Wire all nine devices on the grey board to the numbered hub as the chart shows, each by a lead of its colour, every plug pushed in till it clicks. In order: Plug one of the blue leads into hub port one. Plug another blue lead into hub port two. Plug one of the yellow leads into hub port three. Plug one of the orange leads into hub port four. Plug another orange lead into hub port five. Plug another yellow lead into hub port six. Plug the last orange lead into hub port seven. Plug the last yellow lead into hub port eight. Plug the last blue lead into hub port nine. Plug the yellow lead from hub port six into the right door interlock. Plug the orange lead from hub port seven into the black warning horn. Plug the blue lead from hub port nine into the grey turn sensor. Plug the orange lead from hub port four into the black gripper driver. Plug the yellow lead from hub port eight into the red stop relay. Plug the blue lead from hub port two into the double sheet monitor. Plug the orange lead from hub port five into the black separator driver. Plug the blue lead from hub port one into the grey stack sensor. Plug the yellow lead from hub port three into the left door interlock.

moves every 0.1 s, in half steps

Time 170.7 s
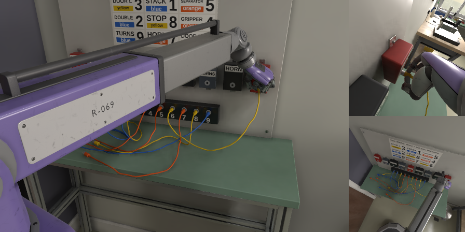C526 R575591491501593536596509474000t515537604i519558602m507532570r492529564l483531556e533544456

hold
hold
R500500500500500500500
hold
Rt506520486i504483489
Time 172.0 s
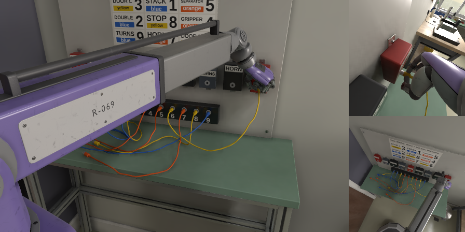C526 R575591490501593536596508474000t517537604i519557602m507532570r492529564l483531556e532544455

hold
Rt505521485i503484490
Rt503514491i502490494
Rt500502499i500498499r500500499
R501498498t500499500i499500500r500500501
Ri499500500r499500500
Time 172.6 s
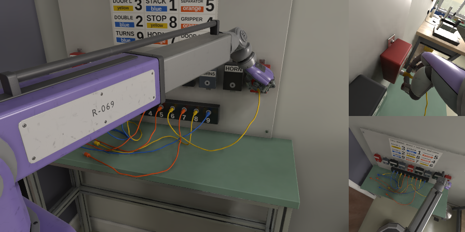C526 R575591490501593536596508474000t516536605i519559603m507532570r493529564l483531556e532544455

Rt501499499i500500499r500500499
Rt501499499i500501499r500500499
Rt500496500i499503500
Rt500493500i498507502m500500503r500500503l500500502
Rt501494500m500502511r500499506l499500509
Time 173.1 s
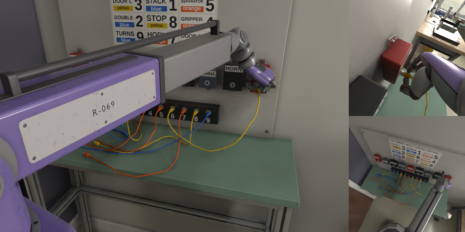C526 R575591490501593536596509474001t516531605i518563603m507532570r493529565l483531557e533544455

Rt501498499i499504501m500501508r499501509l500500506
R494494494i500501500m500503511l500501509
R482488485499498502500m500502507r499501504l500501505
R463480472t500501500i500499500m500502507r500501503l499502504
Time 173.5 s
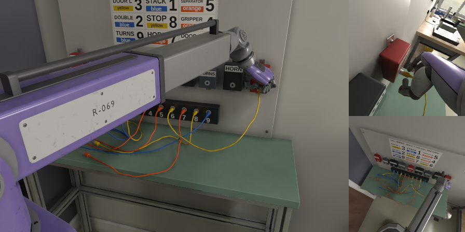C526 R574590489501594535596509474007t517529604i518567605m507535583r492530574l483531566e531543454

R438476459500498500500r500501503l500501502
R416476455500494500500l500501502
R399478468500484500500r500501502l500500503
R390482482500478500500
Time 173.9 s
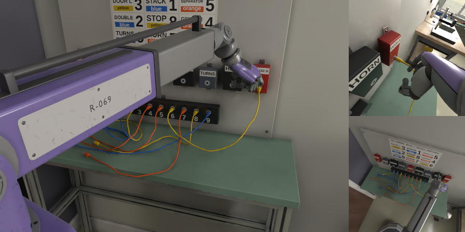C526 R558586482499593536598509480006t517529604i518566605m507536586r492531577l482533569e517539445

R385486489500474500500l500500501
R388490486500474500500m499501501l500500501
R387492483502474501500
R388494481501476503500
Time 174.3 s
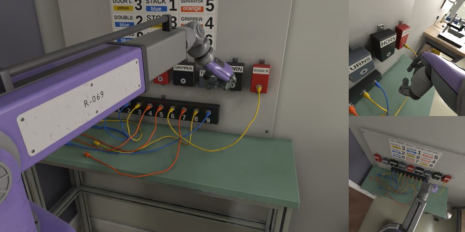C526 R534584479494593535600508497006t517530604i518566605m506536587r492531578l482532570e498538436

R387496479499476502500
R387500479500474500500
R388502479502474501500
R388504481501476503500
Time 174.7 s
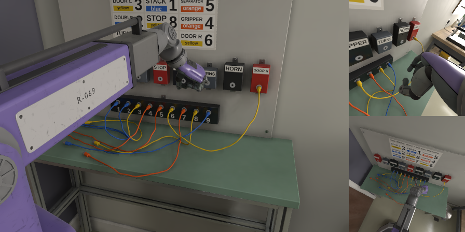C526 R510584475488593534599508515006t517530604i518566605m506536587r492531578l482532570e480538427

R388506481501476503500
R390508482499476502500
R389512484500474500500
R389516490502474501500
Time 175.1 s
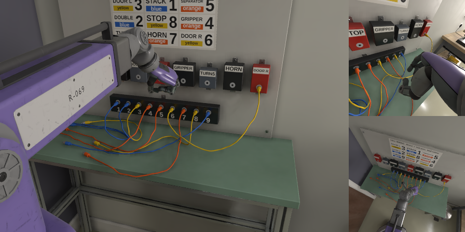C526 R487586472482593532595507531006t517530604i518566605m506536587r492531578l482532570e464540420

R387520496501474503500
R389522503501474503500
R392524506501476503500
R392528506500476500500
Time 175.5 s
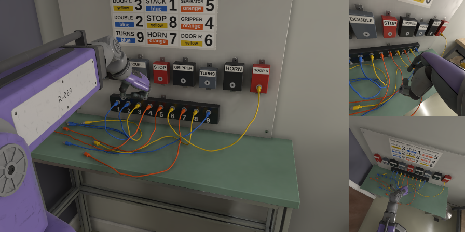C526 R463591472477593529588507548006t517530604i518566605m506536587r492531578l482532570e449544416

R392536504500476500500
R398544500501476503500
R404556495501476503500
R413566492501476503500
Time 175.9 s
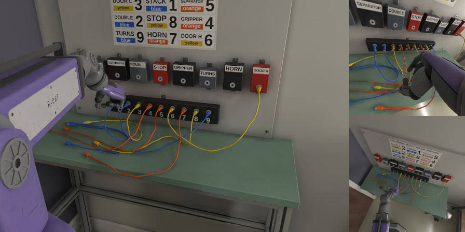C526 R442600473472593525578507562006t517530604i518566605m506536587r492531578l482532570e436552415

R422580491502474501500
R437590486502476501500
R456596476500476500500
R470596470499480502500
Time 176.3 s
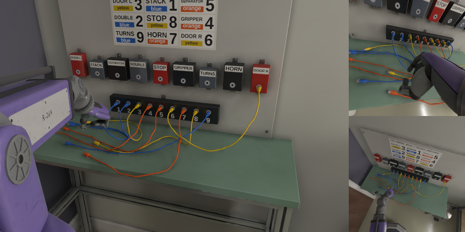C526 R428618470469593520567506574006t517530604i518566605m506536587r492531578l482532570e429566412

R483590471499486502500
R492574476501492503500
R498554482
R500536489
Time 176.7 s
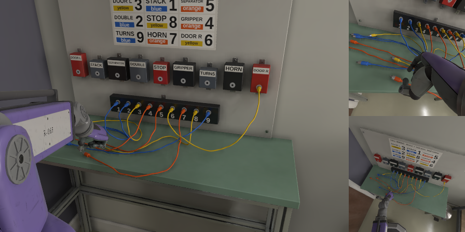C526 R425634465466592518561507579006t517530604i518566605m506536587r492531578l482532570e429579408

R502516494
hold
hold
hold
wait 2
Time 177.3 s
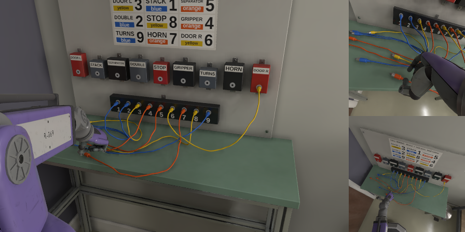C526 R425636464466592518561507579006t517530604i518566605m506536587r492531578l482532570e429581407

hold
hold
R502498501
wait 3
R492510506501498498500
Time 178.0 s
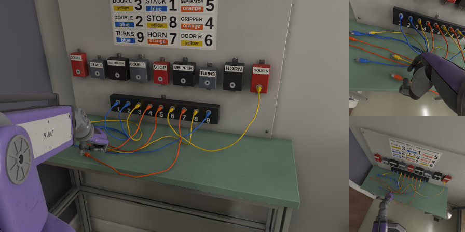C526 R425636464466592518561507579006t517530604i518566605m506536587r492531578l482532570e429581408

R483522513
R480532514501498498500
R486534510
R492532506
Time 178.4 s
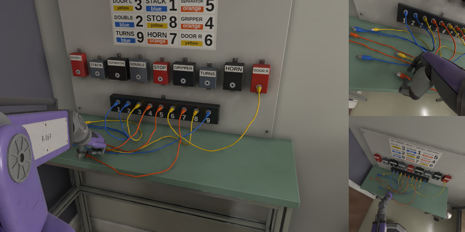C526 R422643467467593518560506580006t517530604i518566605m506536587r492531578l482532570e426586411

R495524502
R498514499
hold
Ri499501502
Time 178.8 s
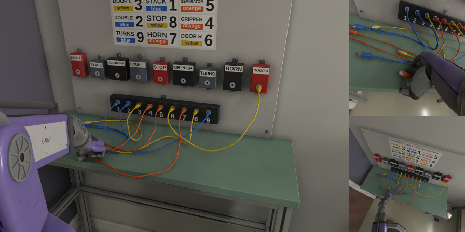C526 R421645468468593518560505580006t517530604i518565603m506536587r492531578l482532570e426589411

hold
Ri499501503
Rt500503500i500499502
Rt500505500i500497501
Ri500496501
Rt500503500
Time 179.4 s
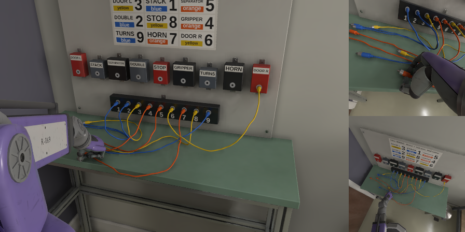C526 R421645468468593518560505580000t517534604i519562603m506536587r492531578l482532570e426589411

Rt500502500i500497501
Rt500502500i500501501
Rt500500499i500499500r500500499
Rt501504497i501495498m501499496r500499496l501499497
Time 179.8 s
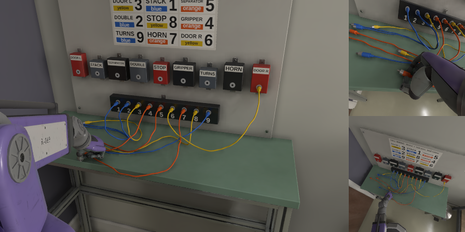C526 R421646468467593518560505580000t518534604i519561603m506536587r492531578l482532570e426589411

Rt501507496i502491496m501498496l502499496
Rt501508496m500498496r500499496
Rt500510496i501491496m500498496r500499496l502500496
Rm500498496r500499496l501499496
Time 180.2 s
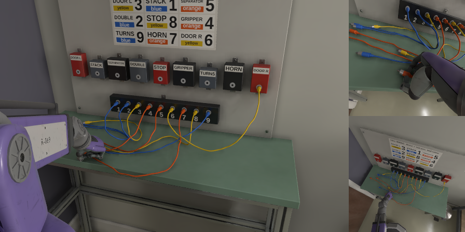C526 R421646468467593518560506580000t518536603i519559603m506534581r492530573l483531565e426589411

Rm500499496r500499496l501499496
Rt501509496m500499496r500499496l501499496
Rm500499496r500499496l501500496
R503498499m500499496r500499496
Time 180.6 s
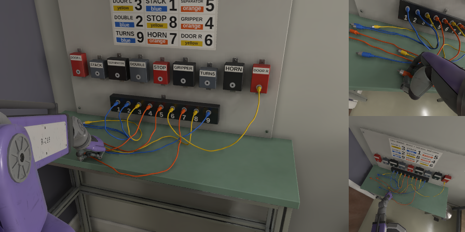C526 R421646468467593518560506580000t518536603i519559603m507533576r492529569l484530560e426589411

R503480499m500499496r500499496l500500498
R504452499i502490495m500499496r500500496l500501498
R510420501t500506497i501493497m500500496
R517400506t500503498i501496498r500500497
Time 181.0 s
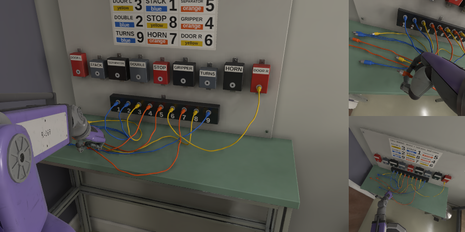C526 R422634468467593518560506580000t518536604i519559604m507532571r492528565l483531557e426581411

R530392511i501495498m500501498r500500497
R541392515t500504497i501493496
R557398518500502500500t501505497r499501498
R568408522500508500500t501507496i502491494
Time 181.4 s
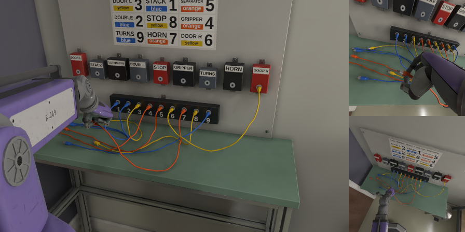C526 R431613471468593518561506579000t518536603i519560604m507533570r492529564l483531556e433564413

R580420526500518500500i502490494
R589432530500528500500t501509495
R598442529500534500500i502490494
R604450524500536500500
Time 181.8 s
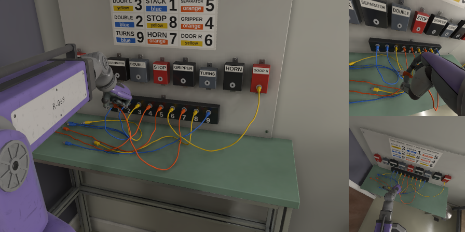C526 R450599478471593524575507565000t518536603i519559604m507533570r492529564l483531556e443552419

R610458520500536500500
R609464516498534499500
R615470511498536499500
R616474508500536500500
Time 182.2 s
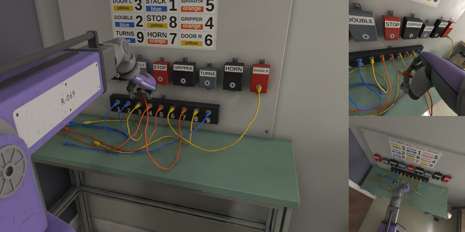C526 R473592481477593529589508545000t518536603i519559604m507533570r492529564l483531556e455545425

R615480505500536500500
R618484502498536499500
R619488500499536497500
R618492498499536497500
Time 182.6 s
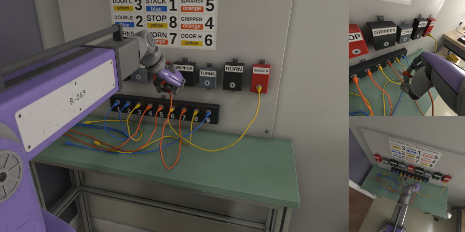C526 R497589482484593533597509522000t518536603i519559604m507533570r492529564l483531556e470542431

R618494498498536499500
R619496500498536499500
R619498505498534499500
R617500510501534498500
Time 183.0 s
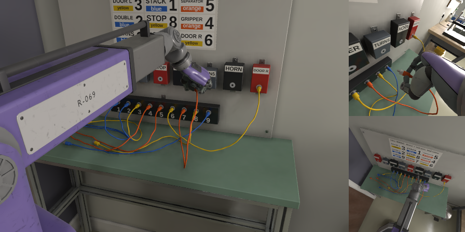C526 R522589483492593535600509497000t518536603i519559604m507533570r492529564l483531556e486541438

R617504518501536498500
R610506525498534499500
R598508529498526499500
R583508530499518497500
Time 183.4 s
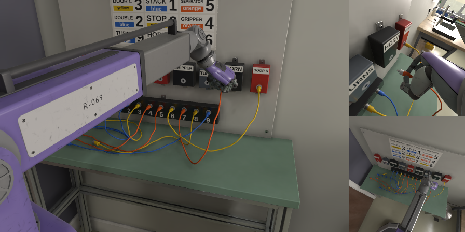C526 R543590488499594535597509477000t518536603i519559604m507533570r492529564l483531556e503542450

R559508525501510498500t500508496
R540506519
R520502509t500506497
Rt500503498i501494496
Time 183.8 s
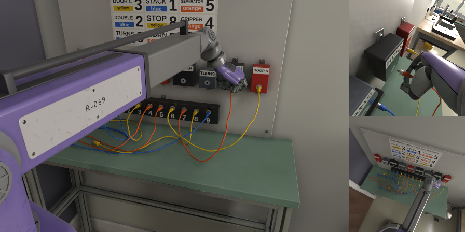C526 R551591492501594535596509474000t517536604i519559604m507533570r492529564l483531556e511543456

R501498498t500502499i501495497
hold
hold
hold
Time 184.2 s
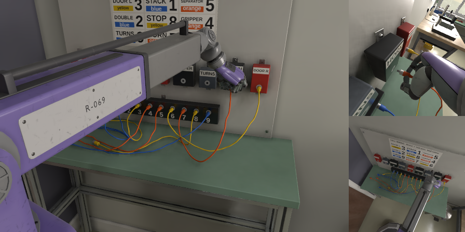C526 R551592492501594535596509474000t517536604i519560604m507533570r492529564l483531556e511544456

hold
hold
hold
hold
R499496502t500503498i501493496
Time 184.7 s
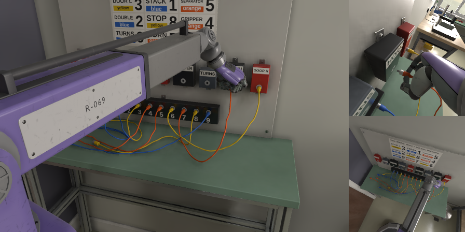C526 R551592492501594535596509474000t517536604i519560604m507533570r492529564l483531556e511544456

R500496506t501505497i502492495
R501496509502502501500
R503496510
R505496510
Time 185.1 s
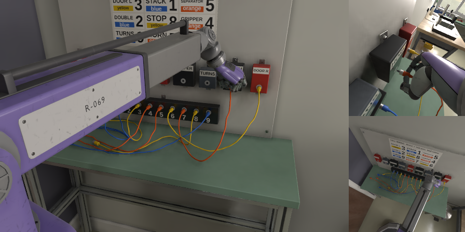C526 R551591494501593536596509473000t518536604i520559603m507533570r492529564l483531556e511543458

R503496510501500498500
R502498505
Rt501506497i501492495
Rt501508496i501490494
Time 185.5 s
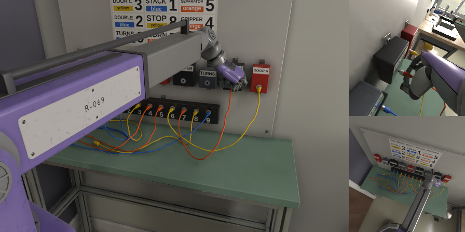C526 R552591495502593536596509473000t518536604i520559603m507533570r492529564l483531556e511544459

R500498500t501509495i501489493
Rt502511494i503488492
Rt502512493i503487491
Rt502514492i503485490
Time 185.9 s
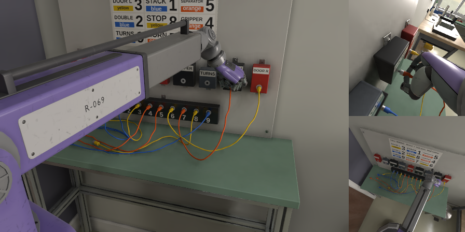C526 R552591495502593536596509473000t517536603i519559603m507533570r492529564l483531556e511544459

hold
hold
hold
hold
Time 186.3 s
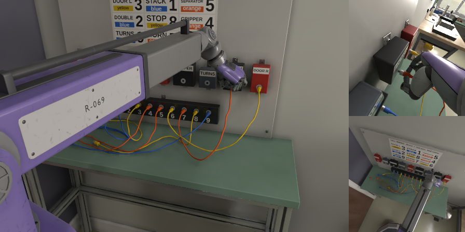C526 R552591495502593536596509473000t517536604i520558603m507533570r492529564l483531556e511544459

hold
hold
R499498504t503516489i503485489
R499500508t503518488i503483488
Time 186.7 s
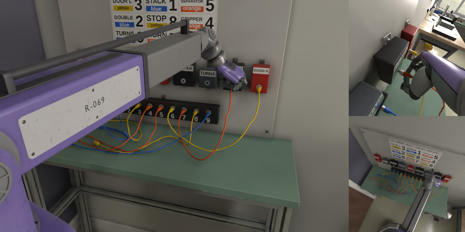C526 R552591495502593536596509473000t517536604i520558603m507533570r492529564l483531556e511544459

R500500513
R501502515
R500502517
R500502517
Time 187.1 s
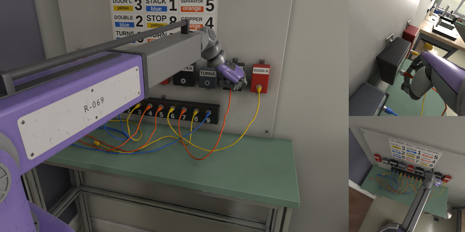C526 R552591496502593536596509473000t516537604i519558602m507533570r492529564l483531556e512544461

R500502517
Rt505518487i504484489
hold
hold
hold
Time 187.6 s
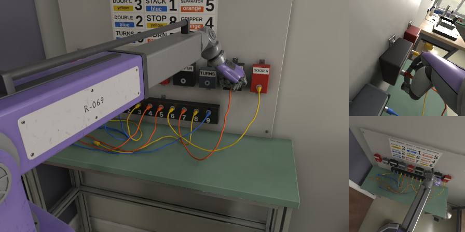C526 R552591497502593536596509473000t516537604i519558602m507533570r492529564l483531556e512544462

R500500500500500500500
hold
hold
hold
R501498498500500500500
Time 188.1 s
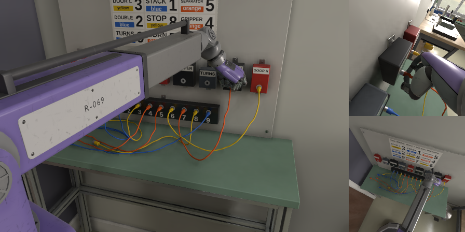C526 R552591497502593536596509473000t517537604i519558602m507533570r492529564l483531556e512544461

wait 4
R501498498
hold
hold
hold
Rt502512492i502490494r500500499
Rt500502499i500498499r500500499
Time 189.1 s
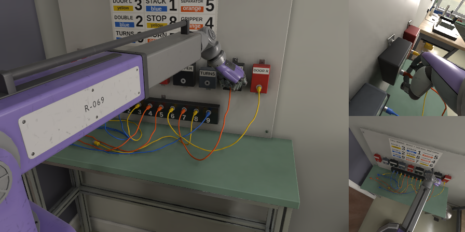C526 R552591497502593536596508473000t518537604i519558602m507533570r492529564l483531556e512544461

Rt500499500i500501500r499500500l499500500
Rr499500500l499500500
Rt501499500r500500499l501500500
Rt501499500i500501500r501500500l501500500
Rt500495499i499503500
Rt500493501i499506502m500502505r500501506l500500502
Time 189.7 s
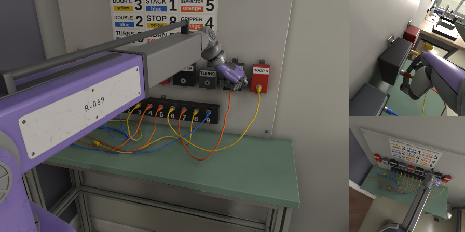C526 R552591497502593536596508472000t518534605i519561603m507533570r492529564l483531556e512544461

Rt500494500i498507502m500501510r499501507l500500508
Rt500498500i499504502m500500510r499501509l500500510
R494494492t500501499i500501501m500502509r499502508l500501507
R483486483499498502500l499502505
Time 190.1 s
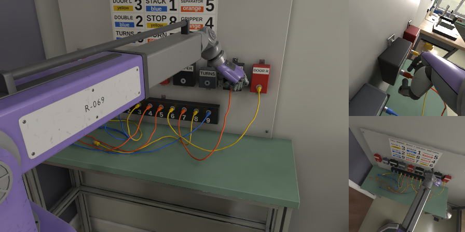C526 R552591497502593536596509472006t518529605i518567605m507534581r491530574l483531565e512544460

R463480472m499503505r500501503l499501504
R440476459500498500500l500501505
R417476460500494500500r500500501
R400478477500482500500m500500502l500500501
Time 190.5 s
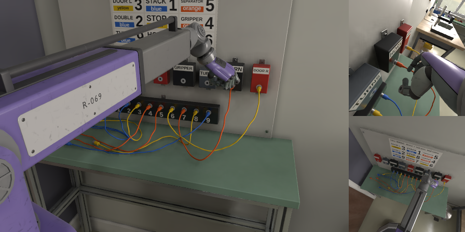C526 R540587490501593536596509475007t518530604i518566605m506536585r491531578l482532570e501540453

R391482495500472500500l500500501
R387486502500468500500
R387490500502468501500
R387492496502468501500
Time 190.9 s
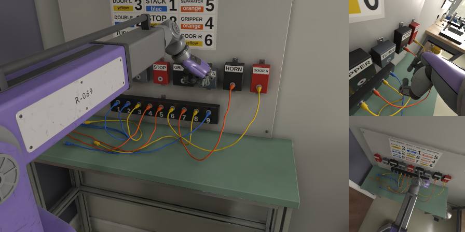C526 R517584490494593536600508496006t517530604i518566605m506536587r491531578l482532570e483538446

R388494492502470501500
R386496491499470502500
R386498491499468502500
R388500492501468503500
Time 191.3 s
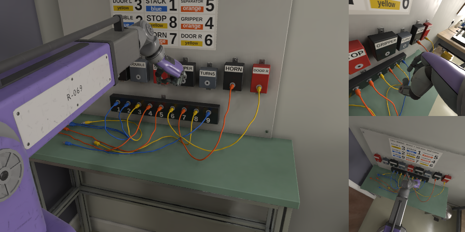C526 R493584489487593534598508517006t517530604i518566605m506536587r491531578l482532570e467538439

R386502491502468501500
R386506491502470501500
R388508492501470503500
R390512493501470503500
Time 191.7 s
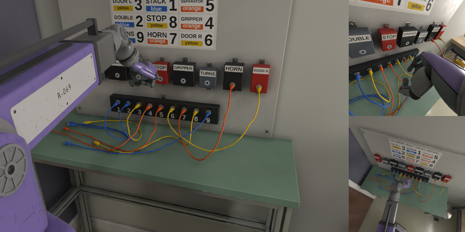C526 R469585488480593531592508538006t517530604i518566605m506536587r491531578l482532570e452539433

R389514494501468503500
R389516494500468500500
R391520497500470500500
R391524497501470503500
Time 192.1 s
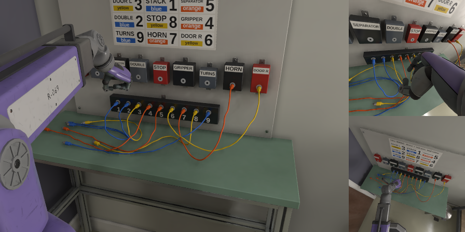C526 R446589487474593526582507557006t517530604i518566605m506536587r491531578l482532570e438542430

R390528499501468503500
R392534500501468503500
R396542501502470501500
R403554499502470501500
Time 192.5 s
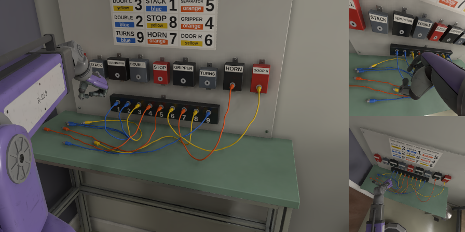C526 R423596487468593520567507574006t517530604i518566605m506536587r491531578l482532570e425549429

R411564500501468503500
R422578500499468502500
R436590501500470500500
R451600500502470501500
